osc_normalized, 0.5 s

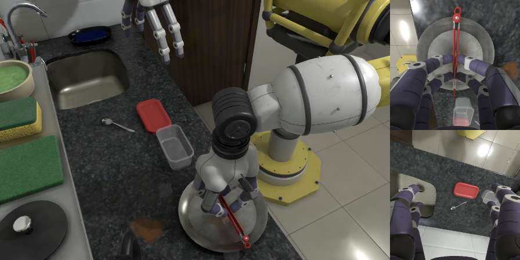R 715 -206 1108, 0 0 -100, -5 100 0, 202, tips 29 -117 235, 29 116 235, -29 116 235, -29 -116 235. L 852 338 899, -1 0 -100, 97 -23 -1, 6, tips 29 17 232, 29 -15 231, -29 -15 231, -29 15 231. Camera 1198 647 1663, -43 -54 -72, -78 62 0

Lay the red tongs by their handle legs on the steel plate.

[0.001, 0.000, 0.000, 0.000, 0.000, 0.000, -1.00, 0.000, 0.000, 0.000, 0.000, 0.000, 0.000, 0.000, 0.000, 0.000, 0.000, 0.000, 0.000, 0.002, 0.006, -0.043, 0.000, 0.000, 0.000, 1.00, 0.000, 0.000, 0.000, 0.000, 0.000, 0.000, 0.000, 0.000, 0.000, 0.000, 0.000, 0.000]
